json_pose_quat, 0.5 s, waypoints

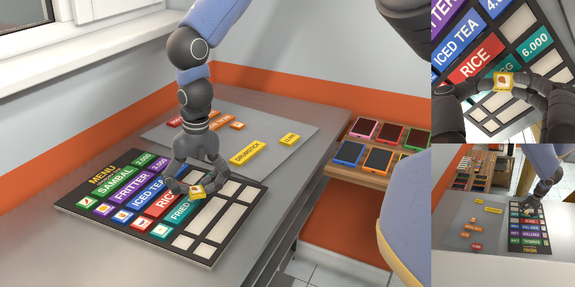R 289 -646 54, 1 -6 -100, -100 0 -1, 32, tips 0 -28 159, 15 27 160, -15 27 160. Base. Camera 494 177 661, -26 -83 -49, -95 30 0
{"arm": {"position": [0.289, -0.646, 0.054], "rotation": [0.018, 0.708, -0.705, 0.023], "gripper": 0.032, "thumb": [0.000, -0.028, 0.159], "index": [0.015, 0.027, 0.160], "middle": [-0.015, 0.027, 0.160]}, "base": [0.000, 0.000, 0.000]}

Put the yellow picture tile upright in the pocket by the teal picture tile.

{"arm": {"position": [0.344, -0.536, 0.051], "rotation": [0.027, 0.896, -0.443, 0.018], "gripper": 0.017, "thumb": [0.000, -0.022, 0.157], "index": [0.015, 0.022, 0.158], "middle": [-0.015, 0.023, 0.159]}}
